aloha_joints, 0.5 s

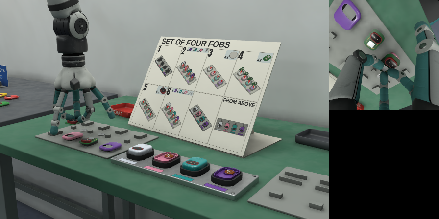R joints 17 38 123 -1 19 -86, 462 -120 857, 0 0 -100, 34 94 0, 14, tips 0 -15 133, 94 -31 143, 9 12 133, -9 12 133, -94 -30 143. Torso joints 755. Base. Camera -388 -700 1138, 90 35 -24, 36 -93 -1
[0.288, 0.658, 2.144, -0.012, 0.339, -1.500, 0.09, 0.000, -0.015, 0.133, 0.094, -0.031, 0.143, 0.009, 0.012, 0.133, -0.009, 0.012, 0.133, -0.094, -0.030, 0.143, 0.755, 0.000, 0.000, 0.000]

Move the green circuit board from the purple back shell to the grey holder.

[0.079, 0.741, 2.093, 0.013, 0.311, -1.339, 0.00, 0.000, -0.011, 0.130, 0.093, -0.031, 0.143, 0.006, 0.008, 0.130, -0.006, 0.009, 0.130, -0.094, -0.030, 0.143, 0.755, 0.000, 0.000, 0.000]
